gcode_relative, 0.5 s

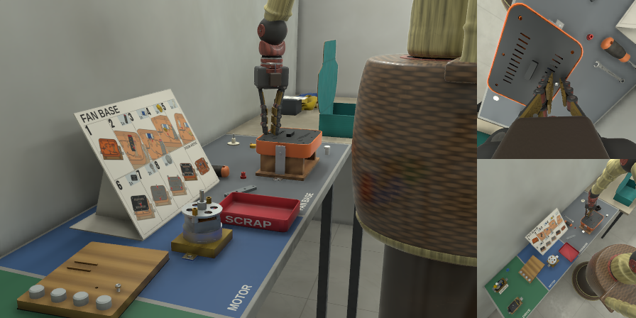R 539 -256 119, 1 0 -100, 73 68 1, 16. Base. Camera -88 995 414, 49 -83 -27, -86 -51 0

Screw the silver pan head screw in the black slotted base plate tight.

G91 G1 X-0.4 Y-0.2 Z-0.1 A0.0 B0.0 C0.0 S0.0
